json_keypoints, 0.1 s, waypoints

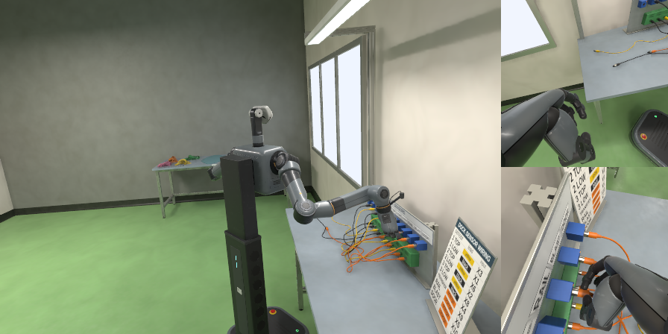R 318 -659 171, 63 9 -77, -63 -52 -58, 0, tips 13 37 107, 25 58 112, 6 45 63, -14 43 57. L 379 412 196, -38 -16 -91, -89 35 31, 13, tips 18 -26 108, 26 -67 108, 6 -44 75, -13 -41 67. Base. Camera -989 -1386 849, 56 80 -22, 80 -59 -9
{"right": {"points": [241.9, -670.0, 263.4, 324.3, -653.5, 177.1, 311.8, -663.8, 165.5], "thumb": [13.1, 36.7, 107.2], "index": [24.8, 57.6, 111.6], "middle": [5.6, 45.1, 63.1], "ring": [-13.5, 42.7, 57.0]}, "left": {"points": [424.6, 431.4, 305.2, 364.3, 417.9, 201.0, 393.4, 406.6, 190.8], "thumb": [17.6, -26.0, 107.5], "index": [25.8, -66.8, 108.5], "middle": [5.6, -44.0, 74.9], "ring": [-13.1, -40.7, 67.0]}, "base": [0.0, 0.0, 0.000]}

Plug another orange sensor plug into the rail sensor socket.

{"right": {"points": [248.6, -669.3, 267.0, 331.6, -652.1, 181.5, 319.3, -662.7, 169.8], "thumb": [20.4, 56.4, 94.7], "index": [22.7, 33.8, 93.0], "middle": [5.6, 44.8, 64.0], "ring": [-13.3, 41.5, 57.7]}, "left": {"points": [426.8, 431.4, 303.8, 366.2, 417.9, 199.8, 395.5, 406.4, 189.5], "thumb": [17.5, -26.0, 107.1], "index": [26.0, -67.2, 108.5], "middle": [5.6, -43.4, 74.3], "ring": [-13.3, -40.1, 66.5]}, "base": [-0.1, 0.0, -0.001]}
